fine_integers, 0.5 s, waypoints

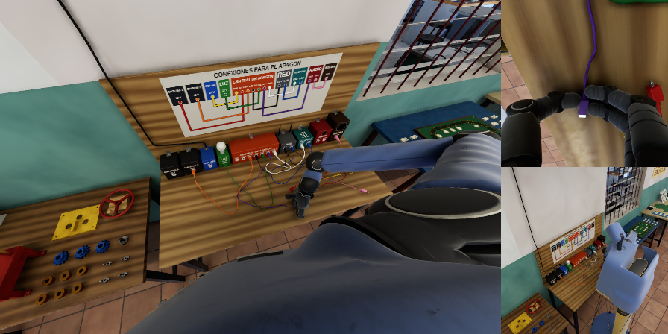R 371 -392 1, -1 -2 -100, 93 -36 0, 7, tips 0 -17 157, 15 10 159, -15 15 159. Base. Head -20 54. Camera 122 -34 879, 55 -20 -81, -34 -94 0
37106,-39215,108,25824,17694,-235,728,0,-1722,15731,1517,983,15882,-1517,1529,15926,0,0,0,-3492,9438

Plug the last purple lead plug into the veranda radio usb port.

37411,-39802,2916,25824,17705,-287,0,0,-823,15310,1517,231,15549,-1517,742,15579,30,-2,5,-3487,9435
